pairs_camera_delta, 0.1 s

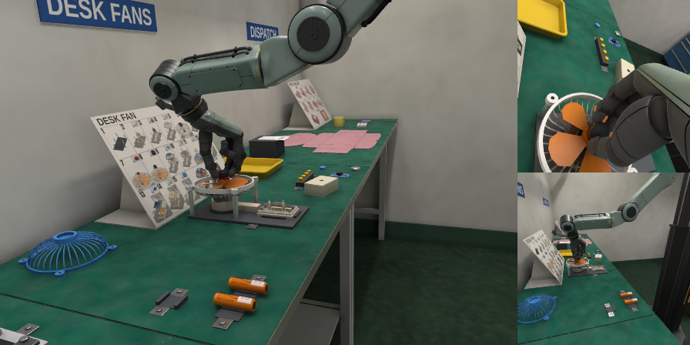R -92 -4 1017, 5 96 26, 83 -18 53, 19, tips 20 37 149, 31 75 150, 8 75 150, -13 51 67. Base. Camera 1156, -6 -97 -25

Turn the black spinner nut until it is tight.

position x=+2 y=+0 z=+0 rotation rx=+0.1 ry=+9.3 rz=+2.1 grip=-14 thumb thumb_x=+2 thumb_y=+13 thumb_z=-3 index index_x=-2 index_y=-5 index_z=-2 middle middle_x=+0 middle_y=-5 middle_z=-2 ring ring_x=+0 ring_y=+0 ring_z=+0 | base forward=+0 left=+0 turn_left=+0.0
